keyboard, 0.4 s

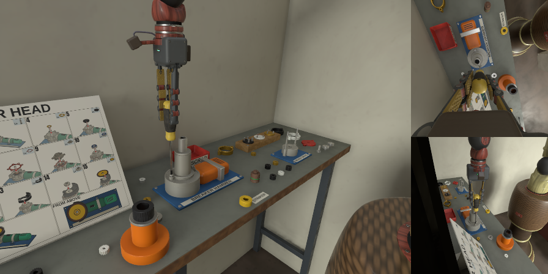R -81 178 615, 0 100 -1, 48 -1 -88, 31. Camera 411, 1 36 93, 100 -3 0

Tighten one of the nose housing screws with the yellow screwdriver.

> d1 s1 e26 x9
